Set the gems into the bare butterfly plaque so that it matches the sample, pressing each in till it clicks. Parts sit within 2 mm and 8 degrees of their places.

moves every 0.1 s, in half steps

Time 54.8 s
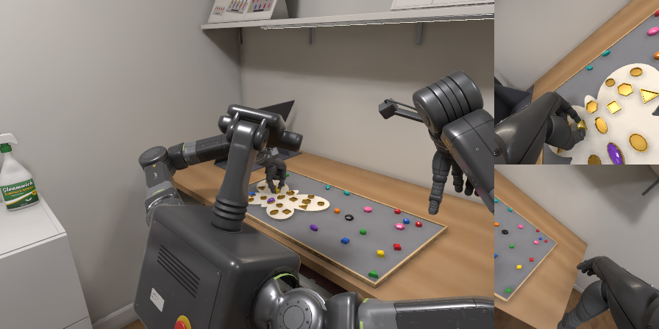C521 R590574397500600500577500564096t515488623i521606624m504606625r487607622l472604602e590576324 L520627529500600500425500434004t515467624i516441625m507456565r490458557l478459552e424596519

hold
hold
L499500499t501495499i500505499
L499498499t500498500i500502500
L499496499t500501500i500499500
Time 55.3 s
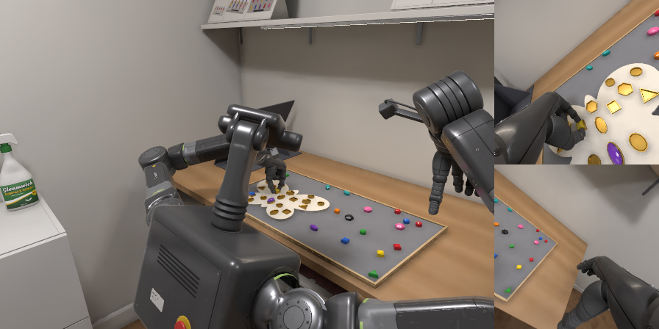C521 R590574397500600500577500564096t515488623i521606624m504606625r487607622l472604602e590576324 L519627528500600500425500434005t515468625i516440625m507456565r490458557l478459552e424596519

L499492499t500501500
L499486499t500502500i500498500
L496480496t500502500i500498500
L487478488t500505500i499495500m500500502r500501502l500501501
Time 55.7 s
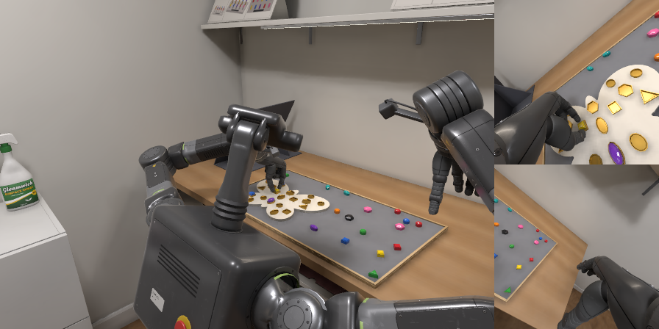C521 R590574397500600500577500564096t515488623i521606624m504606625r487607622l472604602e590576324 L519625528500600499425500434008t515470625i516438625m507456565r490458557l478459552e424596519

L478480479m500502504r500501504
L477488478i500497500m500503504l501502503
L483498483i500498500m500502504l501502503
L491506489m500500502r500500502l501501505
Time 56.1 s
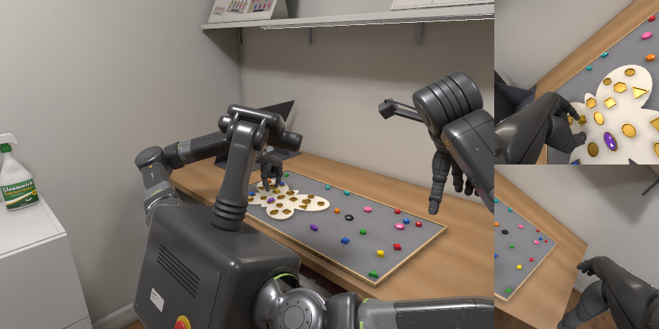C521 R590574397500600500577500564096t515488623i521606624m504606625r487607622l472604602e590576324 L516623525500600500425500434013t514474625i515433625m507459569r490459561l479461555e421596518

L496512496m500500502r500500502
L499508499m499500502r500500502
L499506499r500500502l500500502
Lm500499502r500500502
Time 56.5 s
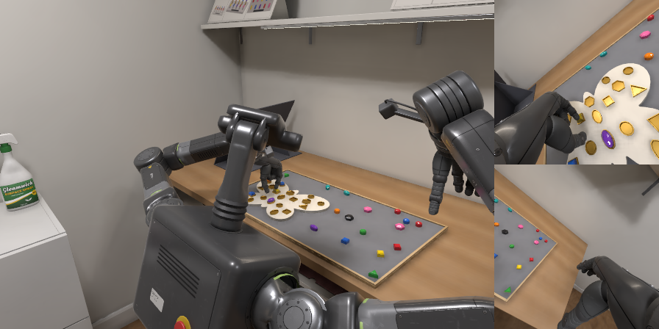C521 R590574397500600500577500564096t515488623i521606624m504606625r487607622l472604602e590576324 L515624524501600500425501434013t514474625i515433625m506458572r490459565l479461559e420596518

Lr500500502
hold
L499500499t501505500i500493501m500499501
L499492499i500492501
L504478496i499492501
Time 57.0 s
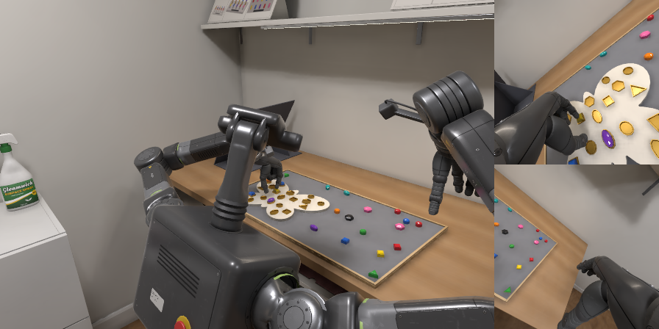C521 R590574397500600500577500564096t515488623i521606624m504606625r487607622l472604602e590577324 L515623524500600500425500434021t515478625i515427626m507457574r490459566l479461560e421596518

L514466488500502500500m500499501
L533462474500504500500i500501500e540470510
L558470456500506500500e565464513
L579480443500506500500e587460513
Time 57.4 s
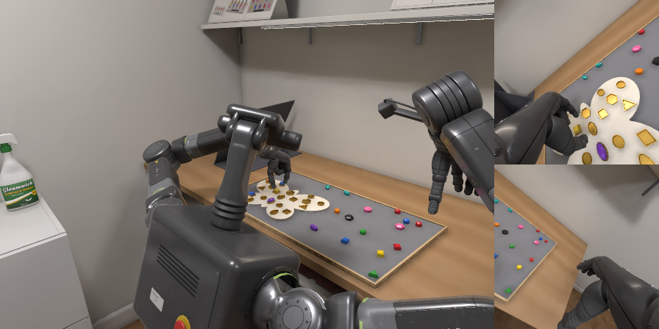C521 R590574397500600500577500564096t515488623i521606624m504606625r487607622l472604602e590576324 L522617520500600499423500436023t515479625i515426626m507456574r490459566l479461560e428592519

L595490435500506500500e602464512
L599494431501506499500e609466504
L600496430501506499500e613470497
L600498427500506500500e619474489
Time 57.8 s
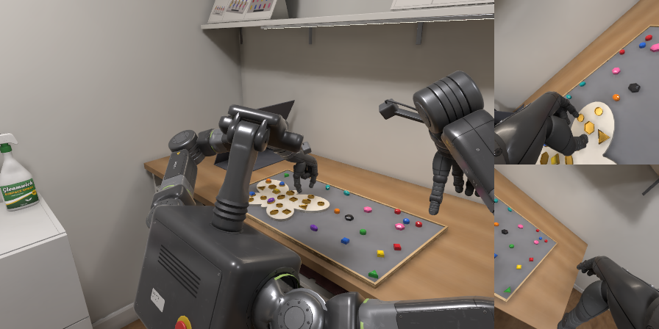C521 R590574397500600500577500564096t515488623i521606624m504606625r487607622l472604602e590577324 L544616506500600500421500439022t515479625i515427626m507456574r490459566l479461560e449585521

L602502428500508500500e617478482
L590510434e603486479
L572522447501506499500e583496480
L551530463
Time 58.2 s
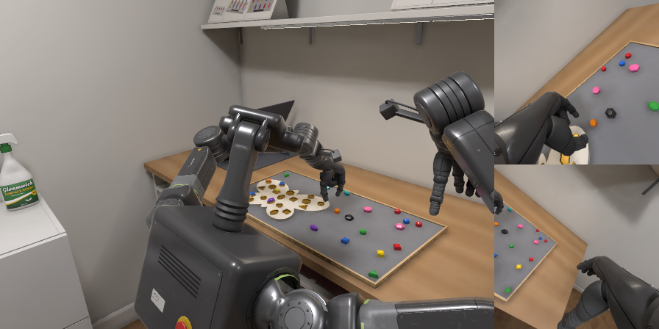C521 R591574397500600500577500564096t515488623i521606624m504606625r487607622l472604602e590577324 L561619494499600500418499443022t515479625i515427626m507456574r490459566l479461560e469581517

L528532480
L508524491499502499500
L500512497
hold
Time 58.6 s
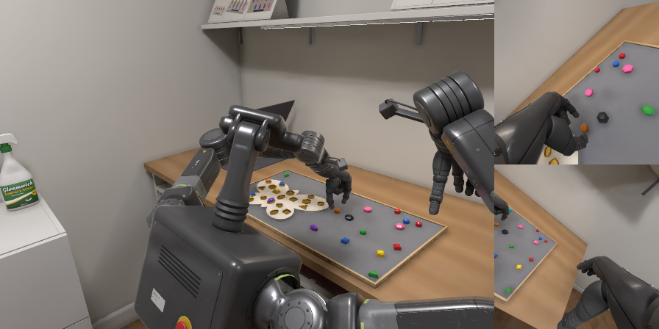C521 R590574397500600500577500564096t515488623i521606624m504606625r487607622l472604602e590577324 L563624492500600500417500444022t515479625i515427626m507456574r490459566l479461560e473583516

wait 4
L496498502
hold
hold
hold
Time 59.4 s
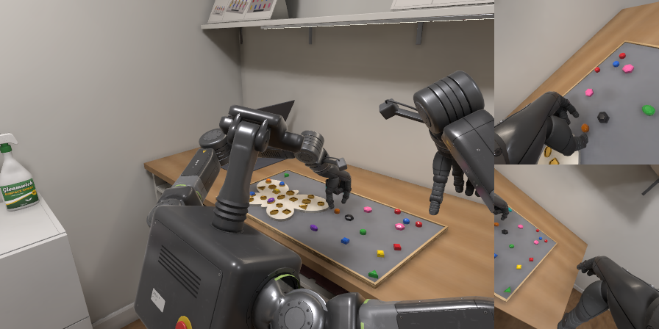C521 R590574397500600500577500564096t515488623i521606624m504606625r487607622l472604602e590577324 L563624492500600500417500444022t515479625i515427626m507456574r490459566l479461560e473583517

L496512502t500497500i500505500
L496526502501498499500t500491500i500511500
L496530502t499493500i500508500
L497522500t500494499i501507498m500500498r500500499l500500499
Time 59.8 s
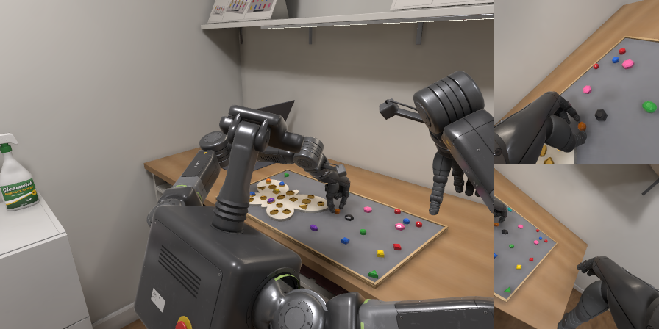C521 R590574397500600500577500564096t515488623i521606624m504606625r487607622l472604602e590577324 L563628493500600500418500443011t515472625i515435626m507456574r490459566l479461560e473585517

L497512500t500499500i501505500m499500500r500501500l501500500
L497506500t500497500i500503500
Lt500497500i499499500m500500501r500500501
L497504500t500499499i500502499
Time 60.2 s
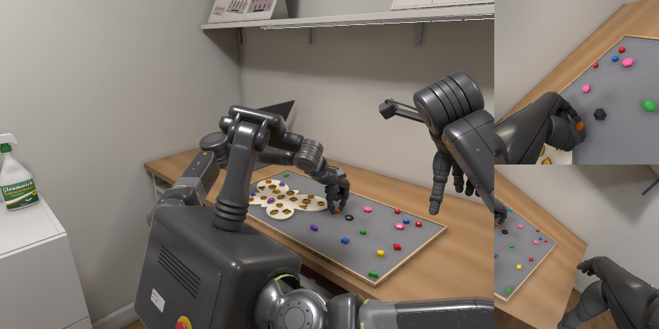C521 R590574396500600500577500564096t515488623i521606624m504606625r487607622l472604602e590577324 L563629492501600500418501443008t515470624i515438625m506456574r490460566l479461560e473586517

L497504500499500501500t501496499i501507499m500500498r500500499l500499498
Li501507499m500500497r500500497l500500497
Lt500496499m500500497
L496500499t500494499i501507498m500500497r500500497l500500497
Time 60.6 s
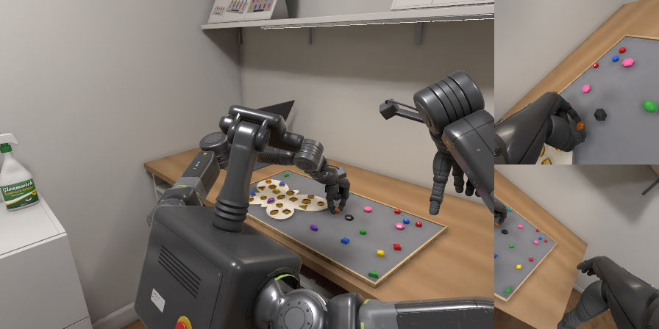C521 R591574397500600500577500564096t515488623i521606624m504606625r487607622l472604602e590577324 L563629493501600500418501443007t515469624i516440626m506456571r490460563l479461557e473586518

L496494499m500500497r500500497
L497480500500502500500t500493498i501509497m500500497r500500497l501499498
L496462502500506500500m500500497r500500497l501499498
L485450513500512500500t500492498i501508498m500500497r500499498l500499498e477480501
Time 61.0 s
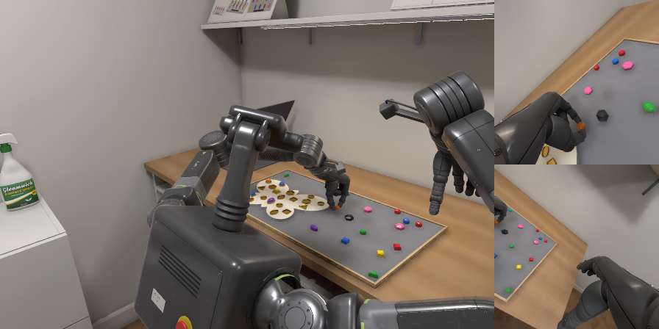C521 R591574397500600500577500564096t515488623i521606624m504606625r487607622l472604602e590577324 L563625493500600500416500445006t515470624i516441625m506456568r490460560l479460554e472585517

L468450530500516500500
L456464546500518500500i501507498m500500497r500499499l500499499
L453492549500518500500
L461514541500516500500
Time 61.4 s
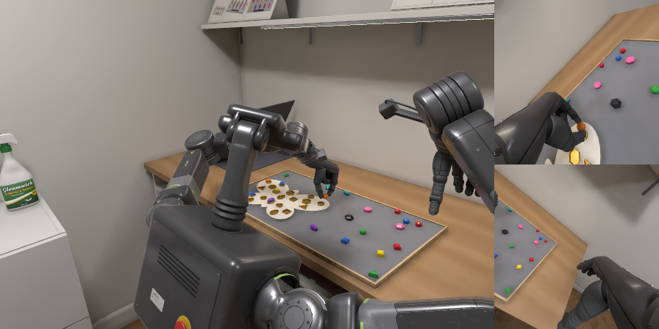C521 R590574397500600500577500564096t515488623i521606624m504606625r487607622l472604602e590576324 L555620501500600500410500455006t515470624i516441626m506456565r490459558l479459553e462585520

L476524522500510500500t500493498r500499499
L489520509
hold
hold
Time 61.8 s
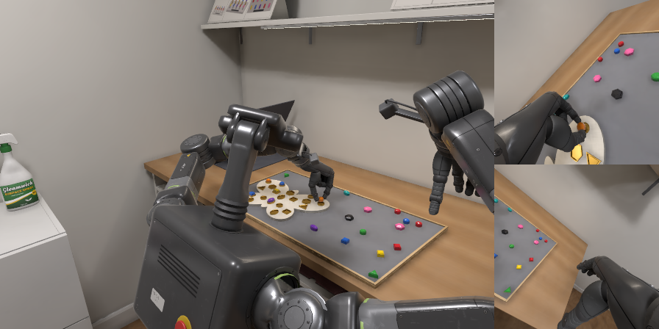C521 R590574397500600500577500564096t515488623i521606624m504606625r487607622l472604602e590576324 L553624503500600500409500458007t515470624i516442626m507456564r490458558l479459553e457588521

hold
L500506500
L500512500500502500500
L500514500
L499510499
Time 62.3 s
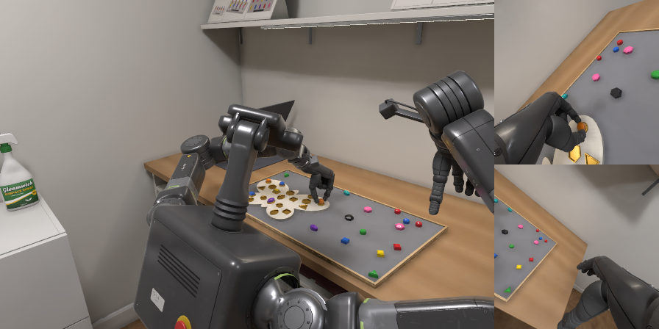C521 R590574397500600500577500564096t515488623i521606624m504606625r487607622l472604602e590576324 L553626503500600500409500459007t515470624i516442626m507456564r490458558l479459553e457589521

L499508499
L497506500
L497504500
hold
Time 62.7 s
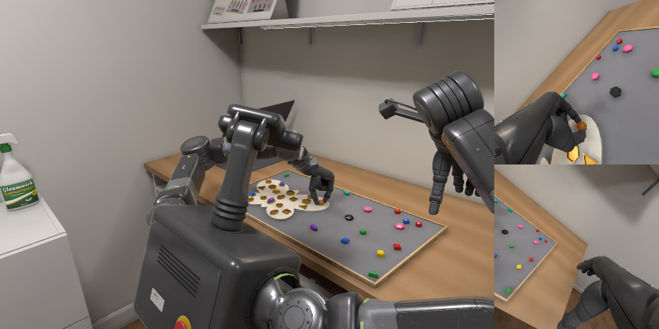C521 R590574397500600500577500564096t515488623i521606624m504606625r487607622l472604602e590576324 L553627503500600500409500459006t515470624i516442626m507456564r490458558l479459553e457590521

hold
Lt500496499i500504499
L497498500t500499500i500499500
L497496500t500501500
L497494500t500502500i500499500
L499486499t500502500i500498500
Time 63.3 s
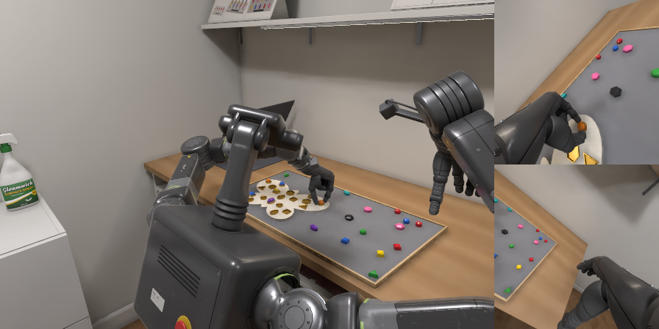C521 R591574397500600500577500564096t515488623i521606624m504606625r487607622l472604602e590576324 L553626503500600500409500459009t515472624i516440626m507456564r490458558l479459553e457590521

L494480497t500503500i499497500
L483476492t500505500i499492500m500501503r500500502l500501502
L470480485t500502500m500501505l500501504e479486499
L470490485r500503504
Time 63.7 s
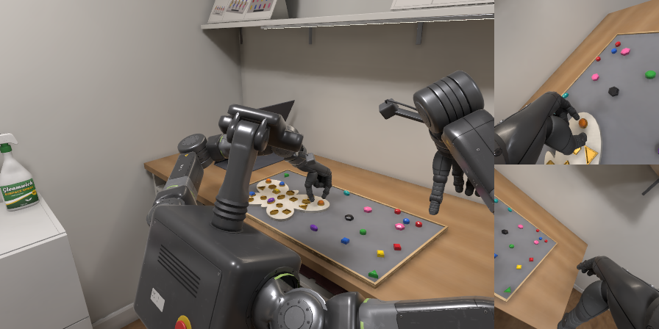C521 R590574397500600500577500564096t515488623i521606624m504606625r487607622l472604602e590576324 L550623501500600500409500459016t515475624i515432626m507457568r490458560l478460555e455588521

L477498489r500503504l500500503
L487508493499500501500m500500502
L494512497m500500502r500500502l500500502
L497510500m500500502
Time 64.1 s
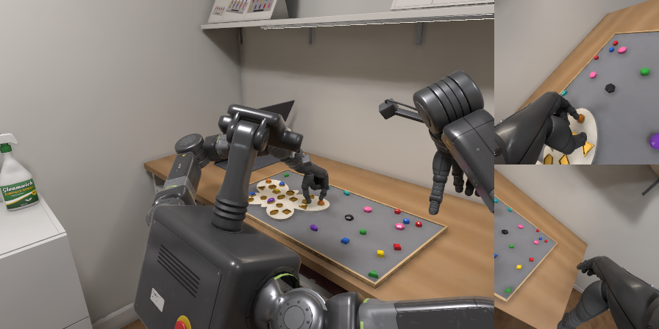C521 R590574397500600500577500564096t515488623i521606624m504606625r487607622l472604602e590576324 L548624500500600500409500459016t515475624i515432626m507457570r490461564l478460558e453588521

Lm500500502r500499502
Li500501500m500500502l500501501
Lm500500502r500499502l501501501
Lm500500502
L497502500t500505500i500494500m499499502
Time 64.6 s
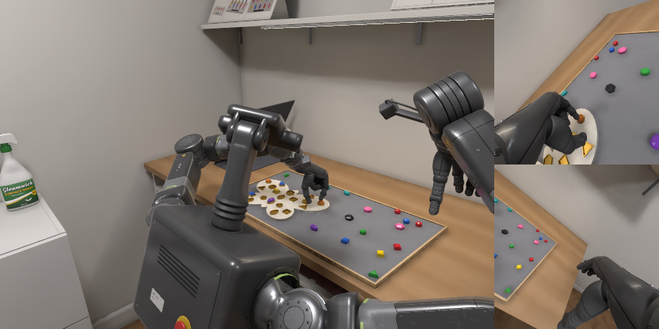C521 R590574397500600500577500564096t515488623i521606624m504606625r487607622l472604602e590576324 L548624501501600500409501459015t515475624i515432625m507457573r490460566l479461560e453588521

L496496499t500506500i500492500
L501486496499502501500i500491500
L510472490500508500500
L525468477500514500500i500499500
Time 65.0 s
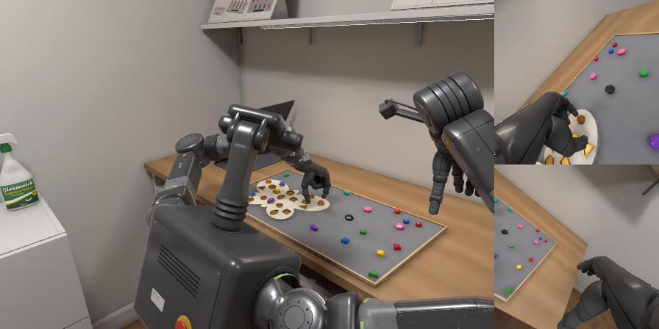C521 R590574397500600500577500564096t515488623i521606624m504606625r487607622l472604602e590576324 L548622500500600499408500461026t515480624i515423625m506456574r490460566l479461560e454587521

L544472459500520500500i500502500
L562484443500526500500
L576496434500532500500i500502500e582488481
L572508436500532500500
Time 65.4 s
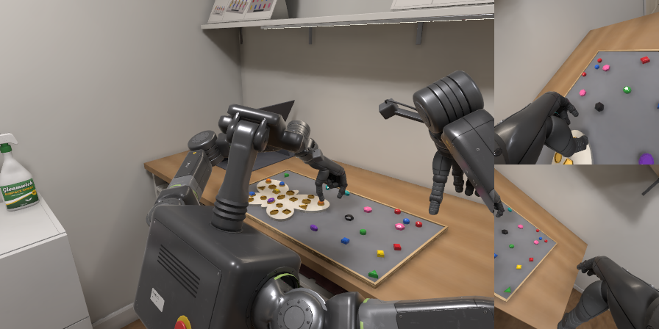C521 R590574397500600500577500564096t515488623i521606624m504606625r487607622l472604602e590576324 L560618490499600500403499476026t515481624i515425625m506456574r490460566l479461560e466585519

L561516445501528499500
L539522462500518497500
L519524480500512497500
L507520493
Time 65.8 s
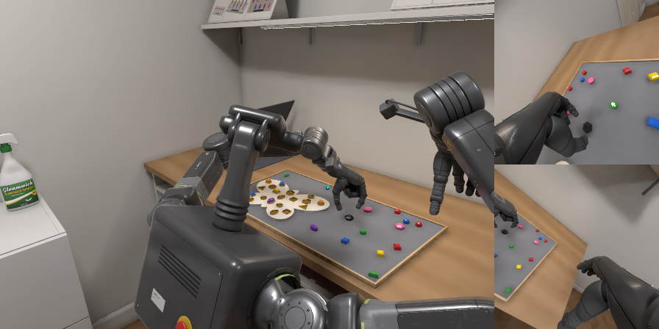C521 R591574397500600500577500564096t515488623i521606624m504606625r487607622l472604602e590576324 L569622482500600500400500491025t515481624i515425625m506456574r490460566l479461560e476587517

hold
hold
hold
L496512502t501497500i500503500
